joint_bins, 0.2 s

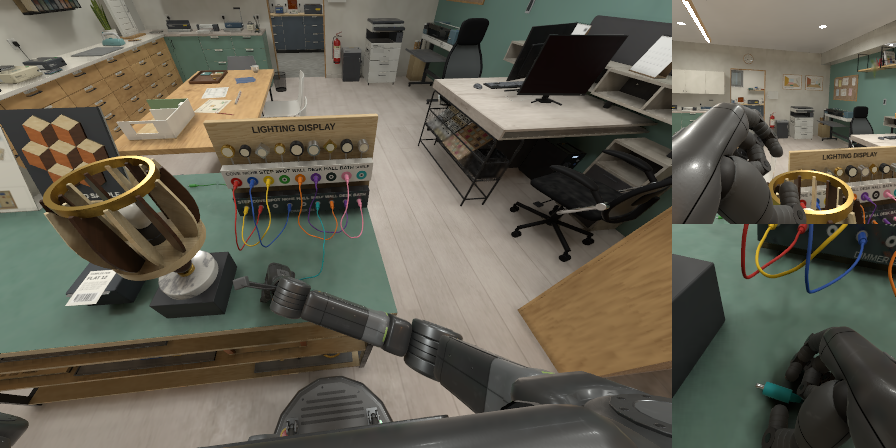R joints 28 1 -66 93 -4 -67 87, 398 170 -3, 4 50 -86, 100 -8 0, 15, tips 17 26 106, 17 68 107, 6 44 74, -10 40 66, -22 39 60. L joints 20 48 64 119 102 -93 28, 286 416 473, 51 -71 -49, -78 -13 -62, 15, tips 17 -26 106, 17 -68 108, 6 -43 74, -10 -41 65, -21 -39 59. Torso joints 373. Base. Head -6 47. Camera 70 -4 605, 68 -7 -73, -10 -100 0

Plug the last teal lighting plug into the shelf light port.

128 128 128 128 128 128 128 28 128 132 128 128 124 128 128 128 128 128 128 128 128 128 128 128 128 128 128 128 128 128 40 128 128 128 128 128 128 128 128 128 128 128 128 128 128 128 128 128 128 128 128 128
